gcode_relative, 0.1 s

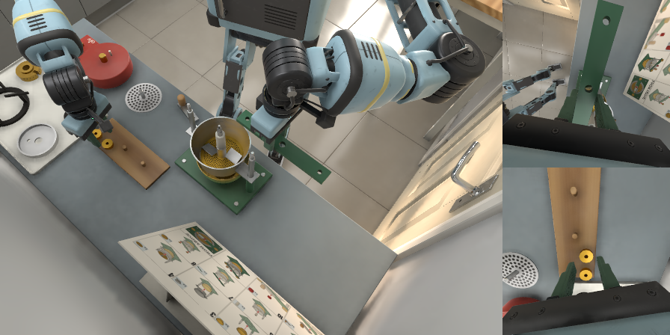R 501 -291 67, 0 0 -100, 99 -12 0, 39. L 462 163 256, -1 1 -100, 93 -37 -1, 32. Base. Camera 832 217 884, -42 -11 -90, -32 95 3

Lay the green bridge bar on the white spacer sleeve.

T2 G91 G1 X-1.2 Y-6.7 Z2.8 A0.0 B0.0 C0.0 S0.0
